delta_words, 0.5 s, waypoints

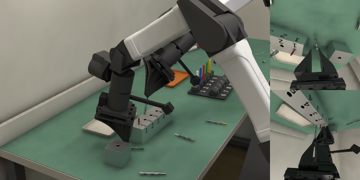R 34 422 985, -73 64 -24, 33 2 -94, 3. L -26 516 905, -19 97 15, -17 12 -98, 24. Camera 1354, 0 39 92, 100 1 0

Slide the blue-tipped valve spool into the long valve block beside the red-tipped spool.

R right 4 down 3 near 2 tipnear 1 tipright 1 close 3 L left 5 away 3 tipaway 1 tipleft 1
